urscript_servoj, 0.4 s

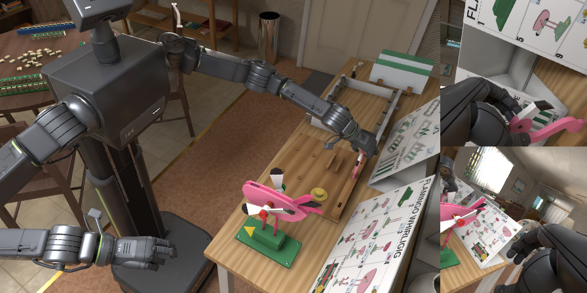R joints -46 69 42 132 94 -34 -6, 413 -280 309, 26 41 -88, 82 38 42, 36, tips 13 15 105, 20 64 106, 5 64 105, -8 34 55, -18 32 50. L joints 63 37 -64 56 28 -57 17, 696 397 179, 1 50 -87, -100 2 0, 22, tips 13 -22 105, 20 -57 106, 5 -56 105, -8 -34 55, -18 -33 50. Torso joints 827. Base. Camera 733 -494 981, -41 59 -70, 84 53 -4
servoj([-0.7978, 1.2033, 0.7382, 2.3072, 1.6456, -0.5972, -0.0999]) # right
rq_move(140) # right
set_thumb([0.013, 0.015, 0.105]) # right
set_index([0.020, 0.064, 0.106]) # right
set_middle([0.005, 0.064, 0.105]) # right
set_ring([-0.008, 0.034, 0.055]) # right
set_little([-0.018, 0.032, 0.050]) # right
servoj([1.1039, 0.6443, -1.1151, 0.9829, 0.4959, -1.0029, 0.2949]) # left
rq_move(185) # left
set_thumb([0.013, -0.022, 0.105]) # left
set_index([0.020, -0.057, 0.106]) # left
set_middle([0.005, -0.056, 0.105]) # left
set_ring([-0.008, -0.034, 0.055]) # left
set_little([-0.018, -0.033, 0.050]) # left
set_torso([0.827])
set_base([0.000, 0.000, 0.0000])

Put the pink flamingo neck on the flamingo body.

rq_move(139) # right
set_little([-0.018, 0.033, 0.050]) # right
servoj([1.0957, 0.6431, -1.1148, 0.9692, 0.4926, -0.9845, 0.2938]) # left
rq_move(183) # left
set_thumb([0.013, -0.021, 0.105]) # left
set_middle([0.005, -0.057, 0.105]) # left
set_ring([-0.008, -0.034, 0.054]) # left
set_little([-0.018, -0.033, 0.049]) # left
set_base([0.000, 0.000, -0.0004])
